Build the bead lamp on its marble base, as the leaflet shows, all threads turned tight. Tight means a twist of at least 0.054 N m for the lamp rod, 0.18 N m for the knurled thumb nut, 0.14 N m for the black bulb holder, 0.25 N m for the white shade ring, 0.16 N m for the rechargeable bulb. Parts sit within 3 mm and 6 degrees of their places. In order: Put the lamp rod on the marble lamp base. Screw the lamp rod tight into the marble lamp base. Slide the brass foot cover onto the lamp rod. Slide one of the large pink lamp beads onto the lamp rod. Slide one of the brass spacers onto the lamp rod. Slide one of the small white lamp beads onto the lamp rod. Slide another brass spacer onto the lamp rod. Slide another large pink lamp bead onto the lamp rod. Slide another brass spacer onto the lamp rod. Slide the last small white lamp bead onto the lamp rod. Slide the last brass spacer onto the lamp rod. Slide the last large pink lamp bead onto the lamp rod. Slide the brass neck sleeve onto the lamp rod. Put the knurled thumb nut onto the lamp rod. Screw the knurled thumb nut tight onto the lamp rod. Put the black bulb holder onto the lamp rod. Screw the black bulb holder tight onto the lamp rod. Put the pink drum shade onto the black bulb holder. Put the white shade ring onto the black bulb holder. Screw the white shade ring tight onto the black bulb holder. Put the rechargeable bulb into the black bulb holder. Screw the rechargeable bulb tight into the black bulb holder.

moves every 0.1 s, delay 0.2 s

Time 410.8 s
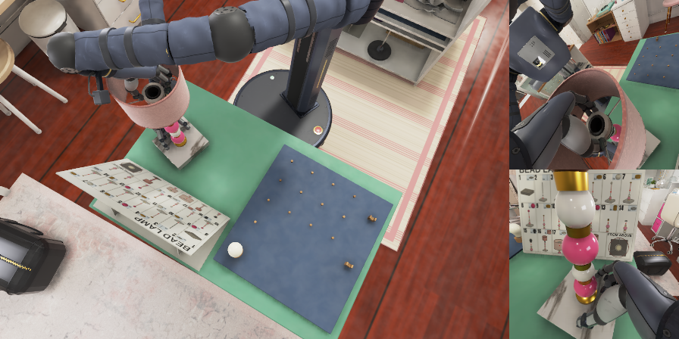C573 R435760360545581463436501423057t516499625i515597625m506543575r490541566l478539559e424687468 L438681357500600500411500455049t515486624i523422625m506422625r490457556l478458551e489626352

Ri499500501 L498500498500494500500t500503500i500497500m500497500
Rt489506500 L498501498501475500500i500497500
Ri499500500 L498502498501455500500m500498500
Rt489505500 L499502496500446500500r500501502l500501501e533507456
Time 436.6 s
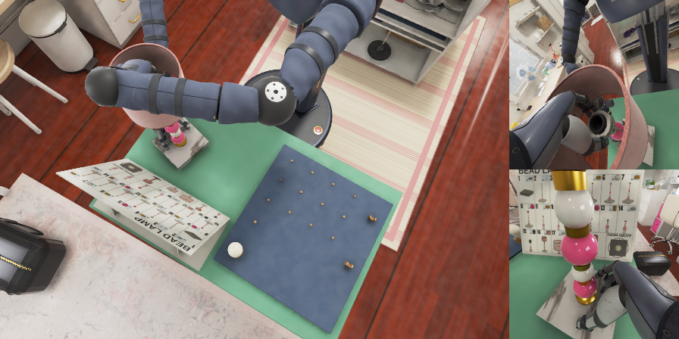C573 R435760360545581462436500423059t516497624i515597625m506543575r490541566l478539559e424688468 L437682357499600499501499400050t519486625i523420626m505423626r490457556l478458551e511643327

Rt488509500 L499500499500496500500t498507500i500493500m501493500r500501504l501502502
L499490499t497505500i501496500l501502506
Ri499496501 L499476499t496502500i501500500m501497500r500502507l500501504
L499460499i501503500l500501503
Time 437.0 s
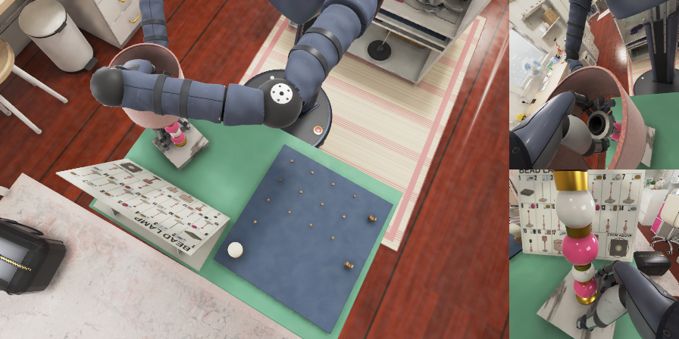C573 R435760360545581463436500423058t516497625i515598625m506543575r490541566l478539559e424687468 L437682357500600499507500400058t520489625i523415626m505418626r490458556l478459551e512642326

L501451496500498499500t498499500r500500503l500500502e500471503
L513452486500492499500i500501500r500500502
L527460476500485499500m500501500r500500502l500500502
L540476465501480500500r500500502
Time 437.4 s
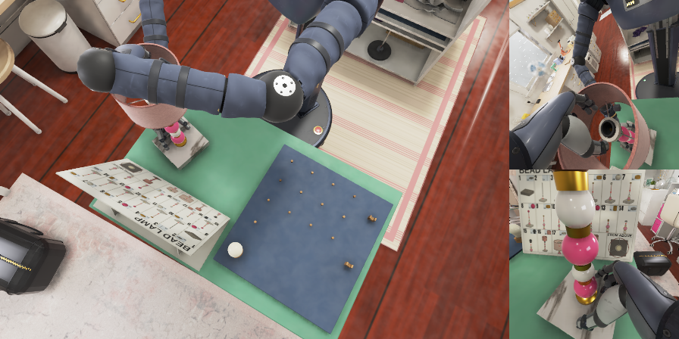C573 R435760360545581463436500423058t516497625i515597625m506543575r490541566l478539559e424687468 L438665356500600500509500400061t516491625i524415626m506415626r490460563l478461556e512634327

L545492458501476500500r500500502l500500502e564498474
L543507454501475500500e566502479
L537518453500475500500l501500501
Rt488508500 L529530452500477499500
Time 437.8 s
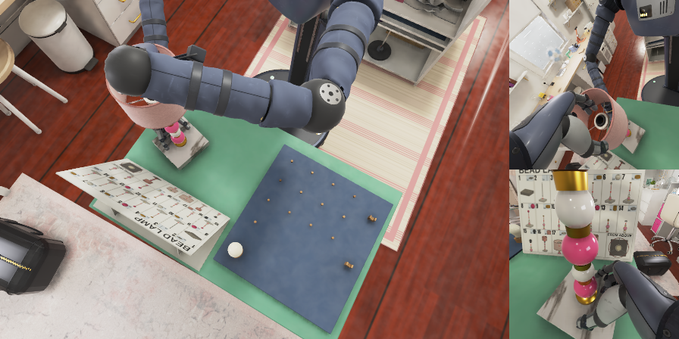C573 R435760360545581463436500423058t516497625i515598625m506543575r490541566l478539559e424687468 L453653343500600500536500407061t515491625i524416626m506416626r490459565l478461559e533630317

L522538452501479499500
L517544453501481499500
L515545454500481500500e529512499
Rt488507499 L515545454499481500500
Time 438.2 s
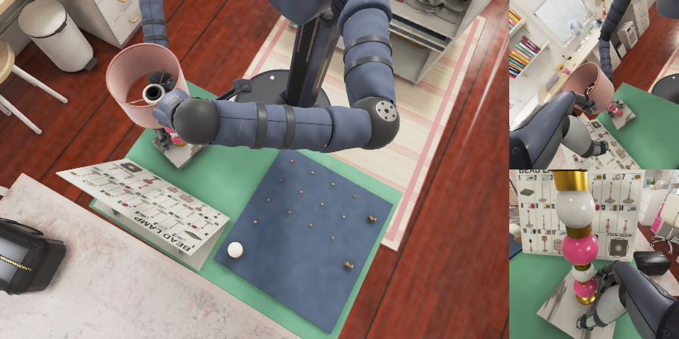C573 R435760360545581463436500423058t516497625i515597626m506543575r490541566l478539559e424688468 L467664324500600500566500425061t515491625i524416626m506416626r490459566l479461560e555636312

L516545454499482500500
L516546454500482500500
L515545453500481500500
L515545454500481500500
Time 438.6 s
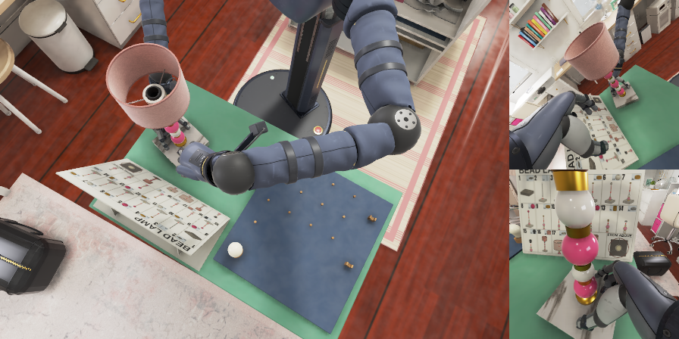C573 R435760360545581463436500423058t516497624i515597626m506543575r490541566l478539559e424687468 L476685302500600500586500449061t515491625i524416626m506416626r490459566l479461560e569644313

Ri499496500 L515545454499481500500
L515545454499481500500e504507501
Rt488508500 L515545455500482500500
L512543460500484500500
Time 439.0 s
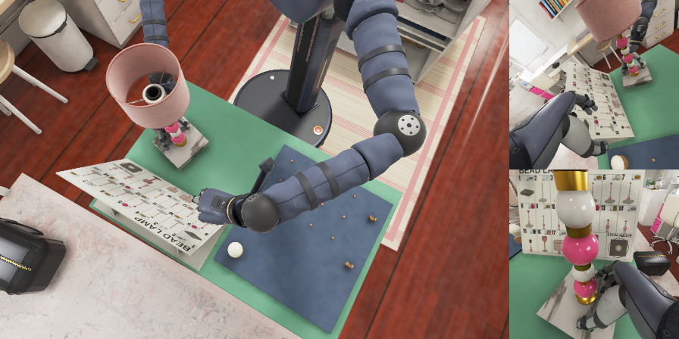C573 R435760360545581463436500423059t516497624i515597625m506543575r490541566l478539559e424687468 L482701285500600500596500471061t515491625i524416626m506416626r490459566l479461560e572648313

L510542468499487500500
Rt489509500 L506538478499491500500
L503536486499495500500
Ri499496501 L499536494500497500500
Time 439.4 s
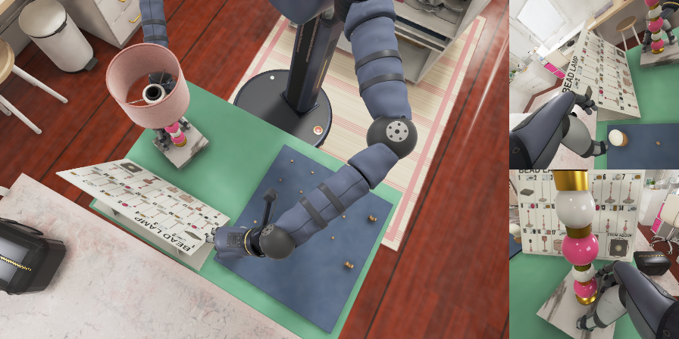C573 R435760360545581463436500423059t516497624i515597625m506543575r490541566l478539559e424688468 L488719268500600501600500495061t515491625i524416626m506416626r490459566l479461560e569653314

L499536497
L498532499
Ri499495501 L499527499
Rt489509500 L499517499
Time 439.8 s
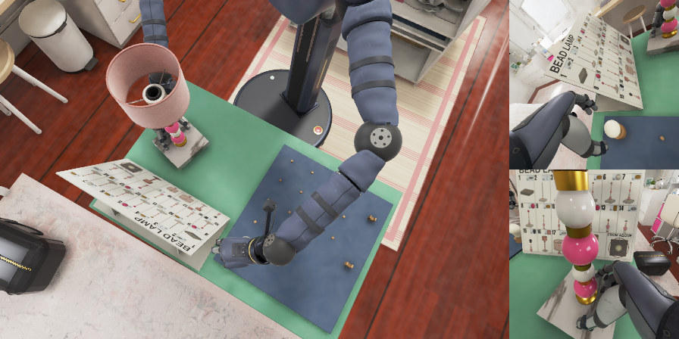C573 R435760360545581463436500423059t516497624i515598625m506543575r490541566l478539559e424688468 L489733265500600501600500501061t515491625i524416626m506416626r490459566l479461560e565660314

L498508499
Rt489510500
hold
hold
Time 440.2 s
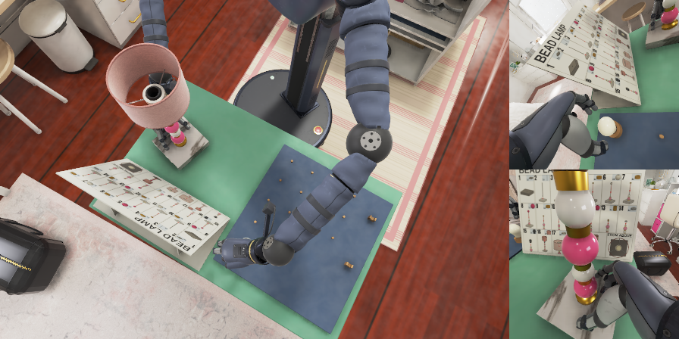C573 R435760360545581463436500423058t516497624i515597625m506543575r490541566l478539559e424688468 L489740265500600500600500501061t515491625i524416626m506416626r490459566l479461560e563664315

L495511499t500498500i500501500m500502500
L492519499t500489500i499505500m500506499r500500498l500500499e486506501
L493524499t500497500i500501500m500502500r500501500l500501500
L496524498t500488499i500507500m500507499r500500498l500500499
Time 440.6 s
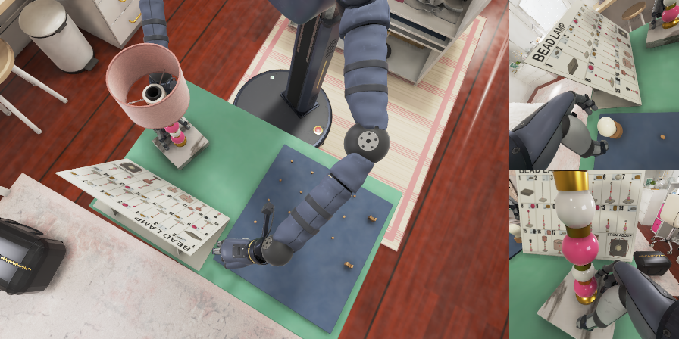C573 R435760360545581463436500423058t516497624i515598625m506543575r490541566l478539559e424688468 L488742265500600500600500501059t515490625i524416626m506417626r490459566l479461560e562665315

Rt489510500 L498523499t500503500i500499500m500498500r500500501l500500501
L499520499t500504500i500499500
L499514499
Rt489511500
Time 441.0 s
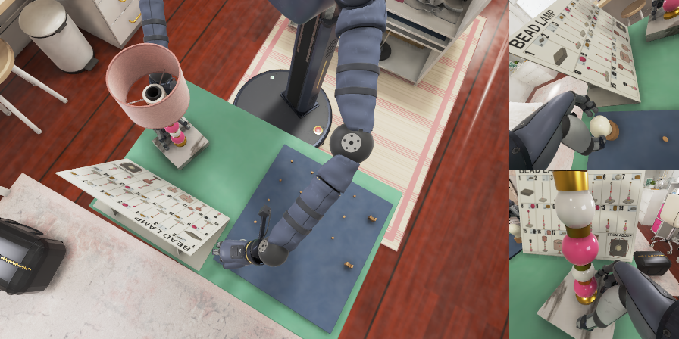C573 R435760360545581463436500423058t516497624i515598625m506543575r490541566l478539559e424687468 L487751265500600500600500500048t515483624i524420626m506421625r490460565l479461559e555670317

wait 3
Ri499494501
Lt500495500i500505500m500505500
hold
Lt500495500i500505500m500505500
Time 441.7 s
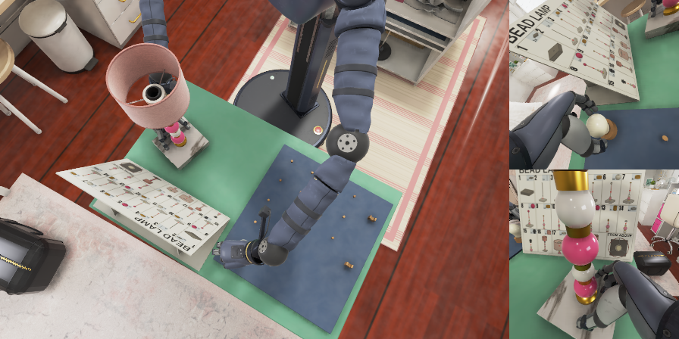C573 R435760360545581463436500423058t516497624i515598625m506543575r490541566l478539559e424687468 L487753265500600500600500501055t515488625i524418626m506418625r490460566l479461560e553672318

Lt500496500i500506500m500505500
Rt489512501 Lt500496500i500506500m500505500
Lt500496500i500506500m500505500
Lt500501500i500501500m500505500
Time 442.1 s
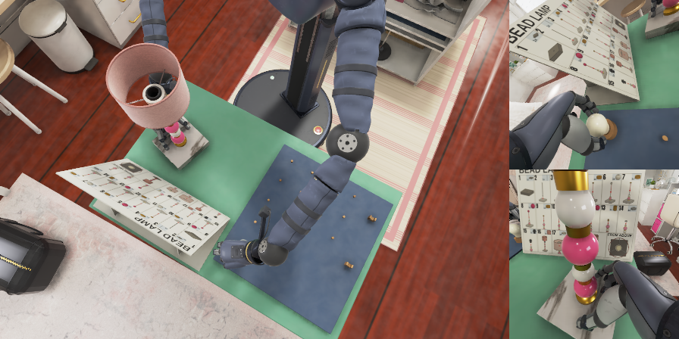C573 R435760360545581463436500423058t516497624i515598625m506543575r490541566l478539559e424687468 L487753265500600500600500501044t515483625i524424626m506424625r490460566l479461560e553672318

Rt489511500 Lt500496499i500503499m500501499
Lt501488498i499506499m500503499r500500498l500500498
Rt489510500 Lt501480496i499509498m500505498r500500497l501500497
Lt501480496i499509498m500508498
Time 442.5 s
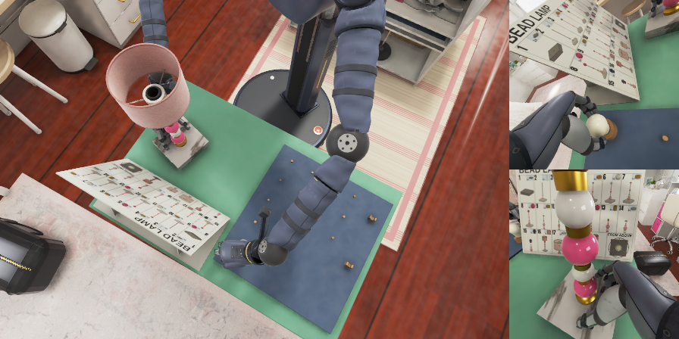C573 R435760360545581463436500423058t516498625i515598625m506543575r490541566l478539559e424687468 L487753265500600500600500501041t515483625i524428626m506428625r490460566l479461560e553672318

Lt501481496i499511498m500509498r500500497l501499497
Rt489509500 L498496498r500500497
Rt489509499 L498484498l500500498
Rt489508499 L499472498t502481496r500500497l500500498
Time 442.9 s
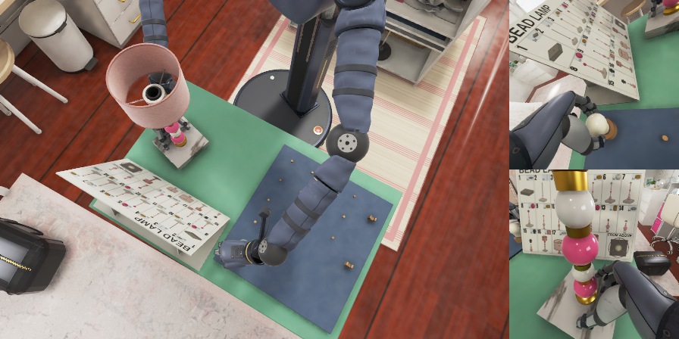C573 R435760360545581463436500423058t516498625i515597625m506543575r490541566l478539559e424687468 L487753265500600500600500501037t515480624i524428625m506428625r490460563l479461557e553672318

L500463499
L499458499r500499497l500499498e521471493
L499457499e518471494
L497457502501499500500e517473496
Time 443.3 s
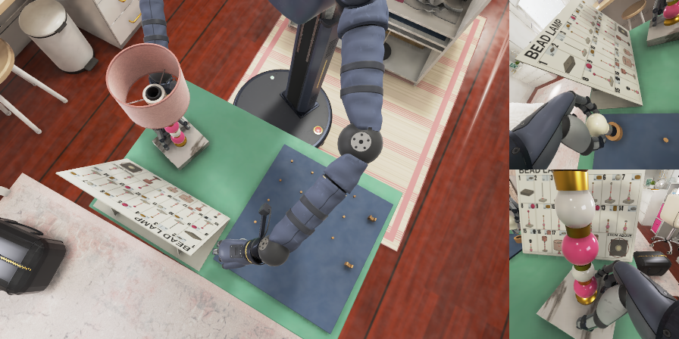C573 R435760360545581463436500423058t516497624i515597626m506543575r490541566l478539559e424688468 L487742265500600500600500501037t515480624i524428626m506428625r490460560l479460554e560665315

L495458506500497499500r500499498l500499498
L490457514500492499500
L484457524501487500500
L480456533501483500500r499499499
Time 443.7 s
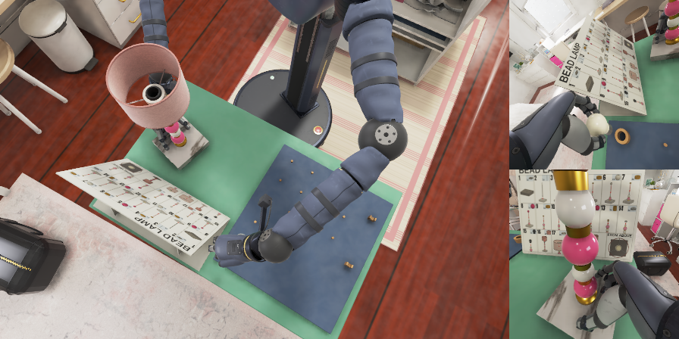C573 R435760360545581463436500423059t516497624i515597626m506543575r490541566l478539559e424688468 L486722266500600500600500503037t515480624i524428626m506428625r490459558l478459552e567654313

Rt489509500 L478457537501481500500
Rt489510500 L477457538500481500500
L476457538501480500500
L476457538501480500500
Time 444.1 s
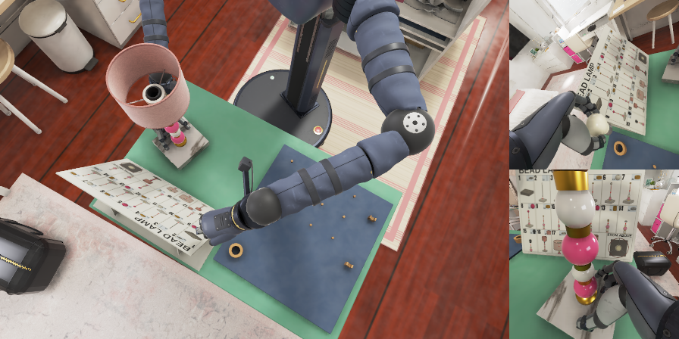C573 R435760360545581463436500423059t516497624i515597626m506543575r490541566l478539559e424688468 L479703279500600500597500525037t515480624i524428626m506428625r490458556l478458551e575644314

Rt489511501 L476458538501480500500e483479498
Ri498494500 L477458538501480500500
L477457538501480499500
Rt489511500 L476458538500480499500
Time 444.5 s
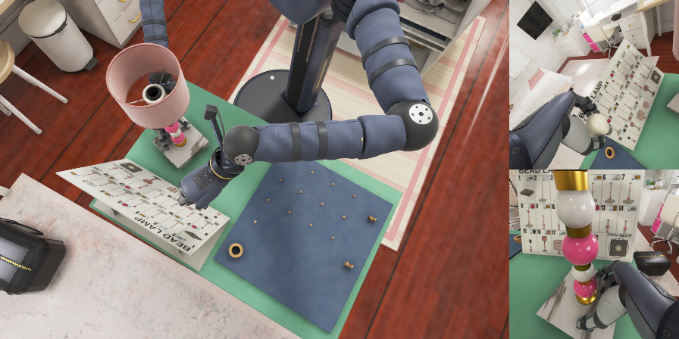C573 R435760360545581463436500423058t516497625i515597626m506543575r490541566l478539559e424688468 L469681298499600500584501555037t515480624i524428626m506428625r490458556l478458551e569635313

L476458538500480499500
Ri499495501 L476458538501480500500
Rt489510500 L476457538501481500500
L475460540501480499500e448463519
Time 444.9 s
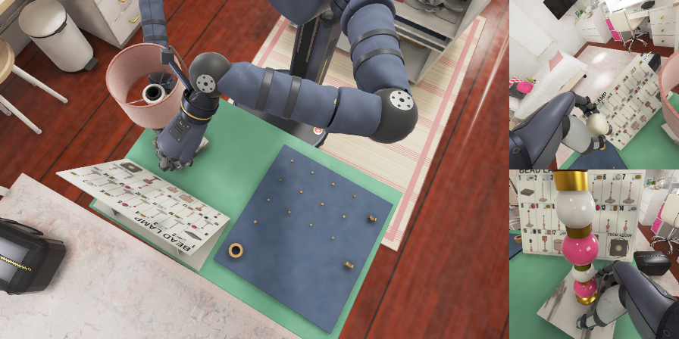C573 R435760360545581463436500423058t516497625i515597625m506543575r490541566l478539559e424688468 L461664313500600499567501575037t515480624i524428626m506428625r490458556l478458551e556627314

L474465543501477499500e445461526
Rt489509500 L472474547501473499500e444455538
L470485551501469499500e444450552
L470497549500466499500e447453562
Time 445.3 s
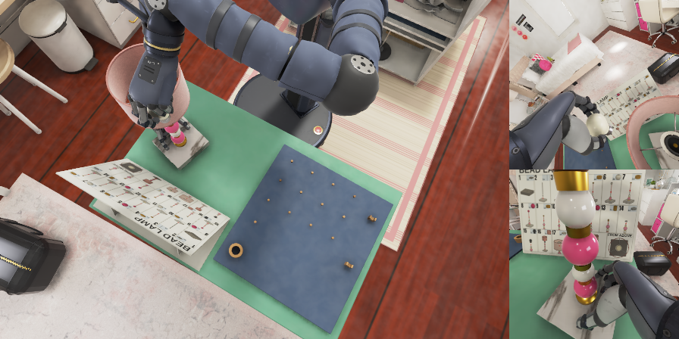C573 R435760360545581463436500423058t516498625i515597625m506543575r490541566l478539559e424687468 L451646330499600500540500591037t515480624i524428626m506428625r490458556l478458551e535613321

L473509543499462500500e450466565
L481521531500460500500e456483558
Rt489508499 L489532516500459500500e463503540
L495538504500460500500e469518522
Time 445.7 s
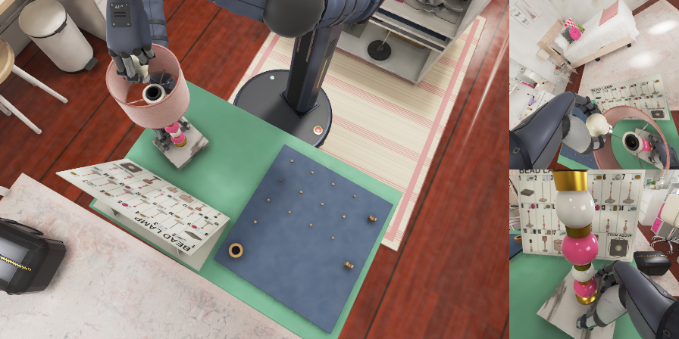C573 R435760360545581463436500423058t516498625i515597625m506543575r490541566l478539559e424687468 L440643352500600500491500600037t515480624i524428626m506428625r490458556l478458551e512595345

Rt489507499 L497540499500463501500e473529507
Ri499495501 L498535498500468500500
Rt489508500 L499527498501476500500
L499517498501486500500
